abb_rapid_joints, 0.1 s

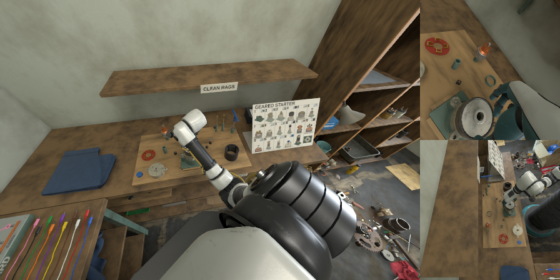R joints 14 12 113 1 -99 15, 452 -314 168, -14 -2 -99, 95 -27 -13, 55, tips 18 5 123, 18 94 125, 5 57 110, -10 41 65, -22 39 59. Torso joints 424. Base. Head -44 49. Camera 49 -58 724, 47 -46 -75, -69 -72 0
MoveAbsJ [13.9,12.3,113.4,1.4,-99.2,14.9], vmax, fine, tool0;
g_MoveTo 54.9;
Set_thumb [17.9,5.3,122.9];
Set_index [17.8,93.5,124.9];
Set_middle [4.5,56.9,109.9];
Set_ring [-9.9,40.6,64.9];
Set_little [-21.8,38.9,59.3];
Set_torso [423.6];
Set_base [0.0,0.0,0.0];
Set_head [-44.0,48.5];

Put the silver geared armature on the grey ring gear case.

g_MoveTo 96.0;
Set_thumb [15.9,-10.7,123.9];
Set_index [23.7,105.5,124.9];
Set_middle [6.5,98.9,126.9];
Set_ring [-9.9,40.7,65.7];
Set_little [-20.7,38.6,59.4];
Set_base [-0.1,-0.1,0.0];
Set_head [-43.9,48.5];
